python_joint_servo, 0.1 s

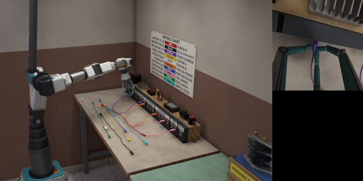R joints 103 -11 -121 18 -69 79 -41, 795 53 52, 21 -12 -97, -37 -93 3, 8, tips 0 -22 199, 4 -1 199, -5 0 199. Torso joints 263. Base. Camera -323 -2151 997, 44 83 -34, 88 -47 0
arm.servo_j([1.798, -0.191, -2.117, 0.312, -1.205, 1.371, -0.709])
arm.gripper.move(0.008)
arm.move_thumb(0.000, -0.022, 0.199)
arm.move_index(0.004, -0.001, 0.199)
arm.move_middle(-0.005, 0.000, 0.199)
torso.move(0.263)
base.move(0.000, 0.000, 0.000)

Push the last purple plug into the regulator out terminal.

arm.servo_j([1.802, -0.186, -2.115, 0.324, -1.205, 1.373, -0.704])
arm.gripper.move(0.018)
arm.move_thumb(0.000, -0.007, 0.194)
arm.move_index(-0.018, -0.010, 0.189)
arm.move_middle(0.016, -0.010, 0.189)
